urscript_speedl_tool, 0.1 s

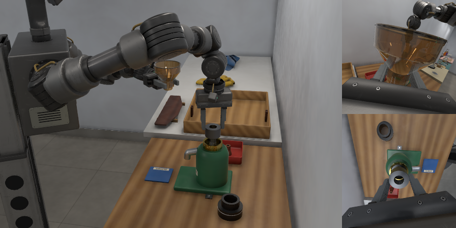R 126 542 1088, 0 100 0, -100 0 -7, 52. L -15 503 1386, 59 0 -81, -81 0 -59, 50. Base. Camera 1553, -1 42 91, 100 2 0

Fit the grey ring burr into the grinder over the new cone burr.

speedl(in_tool([-0.003, -0.008, 0.029, 0.00, 0.00, 0.00]), a=5) # right
rq_move(161) # right
speedl(in_tool([0.000, 0.000, 0.000, 0.00, 0.00, 0.00]), a=5) # left
rq_move(162) # left
set_base([0.000, 0.000, 0.00])
